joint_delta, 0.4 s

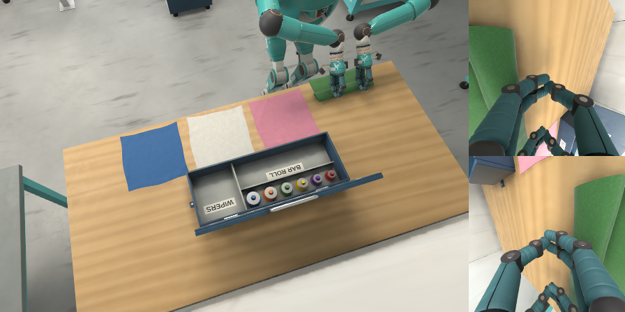R joints 138 53 -103 116 -123 71 103, 595 -61 62, 69 -1 -72, -72 0 -69, 0, tips 0 -3 144, 12 4 147, -12 5 146. L joints 124 56 -87 117 -129 80 96, 596 65 60, 71 -1 -71, 71 -1 71, 0, tips 0 4 145, 12 -4 146, -12 -4 146. Torso joints 341. Base. Camera 1204 -707 1180, -38 10 -92, 29 96 -2

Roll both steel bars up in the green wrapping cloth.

R508499496489534487482530t500471503i500526502m500524502 L502500506489531496483530t500526503i500471502m500476503 T502
